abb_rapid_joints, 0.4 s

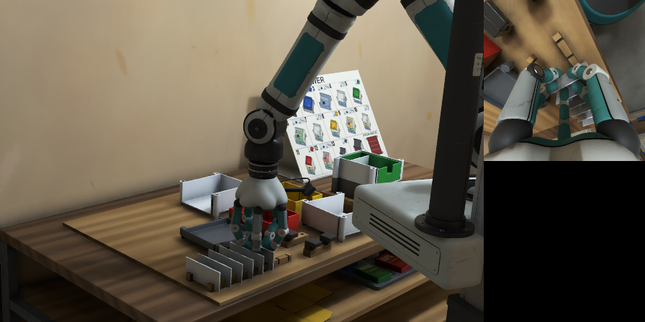R joints -43 29 122 0 29 -71, 378 295 853, 0 0 -100, -40 92 0, 25, tips 0 -20 146, 19 -7 146, 12 17 147, -12 17 146, -19 -6 146. Torso joints 685. Base. Camera -932 890 1447, 89 -37 -28, -37 -93 5
MoveAbsJ [-42.7,29.0,122.4,0.0,28.7,-70.9], vmax, fine, tool0;
g_MoveTo 24.9;
Set_thumb [0.0,-20.4,146.4];
Set_index [19.4,-6.7,146.4];
Set_middle [11.6,16.6,146.6];
Set_ring [-12.4,16.6,146.5];
Set_little [-19.4,-6.4,146.4];
Set_torso [685.0];
Set_base [0.0,0.0,0.0];

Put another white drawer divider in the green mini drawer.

MoveAbsJ [-42.8,29.0,122.4,0.0,28.7,-70.7], vmax, fine, tool0;
g_MoveTo 16.3;
Set_thumb [0.0,-21.1,146.5];
Set_index [12.5,-4.0,146.7];
Set_middle [7.7,10.6,146.8];
Set_ring [-8.3,11.0,146.7];
Set_little [-12.5,-3.7,146.6];
Set_base [-0.1,-0.2,0.0];
